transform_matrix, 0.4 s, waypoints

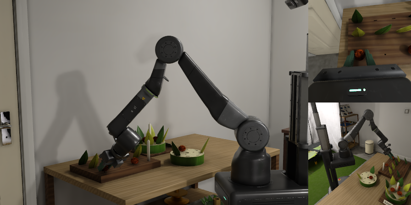R 617 -224 54, 47 -61 -64, -79 -61 0, 32. Base. Camera 536 1431 533, -8 -99 -13, -100 8 -1
matrix: 0.396 -0.790 0.469 0.617 -0.506 -0.613 -0.606 -0.224 0.766 0.003 -0.643 0.054; gripper: 0.032
base: 0.000 0.000 0.000

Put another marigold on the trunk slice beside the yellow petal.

matrix: 0.387 -0.792 0.472 0.609 -0.498 -0.610 -0.616 -0.230 0.776 0.003 -0.630 0.115
